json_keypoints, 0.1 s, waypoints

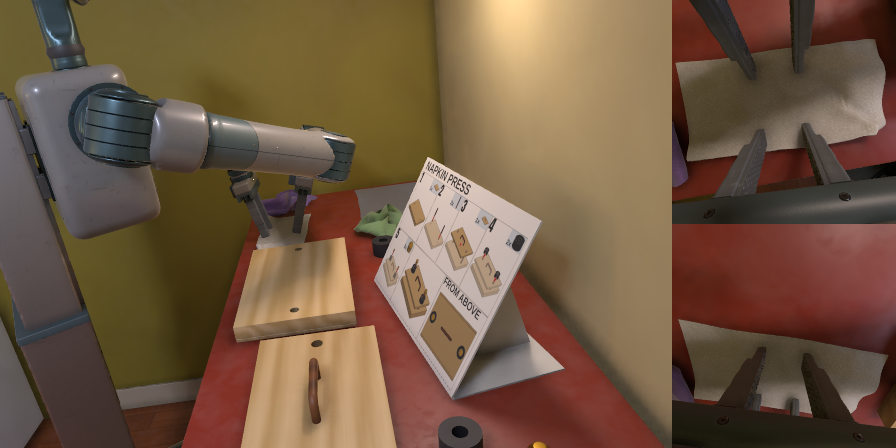R 541 170 22, -26 17 -95, -56 -83 0, 49. L 462 223 21, 18 -11 -98, -55 -83 0, 49. Base. Camera -78 -1125 565, 47 81 -36, 83 -54 -14
{"right": {"points": [571.4, 150.3, 136.0, 559.8, 199.1, 21.6, 521.4, 141.6, 21.9]}, "left": {"points": [440.7, 236.6, 138.2, 442.9, 194.1, 20.9, 481.0, 251.5, 21.0]}, "base": [0.0, 0.0, 0.000]}

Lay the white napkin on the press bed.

{"right": {"points": [571.1, 149.9, 129.2, 559.3, 199.2, 15.1, 521.1, 141.5, 15.1]}, "left": {"points": [441.4, 236.3, 132.4, 443.0, 194.2, 14.9, 480.8, 251.7, 14.9]}, "base": [0.4, -0.5, 0.001]}
